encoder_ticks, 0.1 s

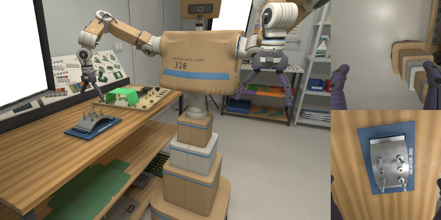R joints -31 126 13 107 -58 22 47, 337 -482 156, 0 0 -100, 16 99 0, 126, tips 0 -93 133, 0 93 134. L joints 144 35 -134 100 -75 39 -126, 389 333 285, 0 0 -100, 0 -100 0, 126, tips 0 75 146, 0 -74 147. Torso joints 498. Base. Camera 1032 316 485, -82 -42 -38, -45 89 -2
1694,3481,2199,3260,1393,2295,2581,126,0,-93,133,0,93,134,3686,2444,528,3187,1196,2491,615,126,0,75,146,0,-74,147,498,0,0,2048

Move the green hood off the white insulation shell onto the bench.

1866,3379,2107,3327,1287,2260,2716,126,0,-87,139,0,85,139,3686,2444,528,3186,1196,2491,615,126,0,75,146,0,-74,147,498,0,0,2048
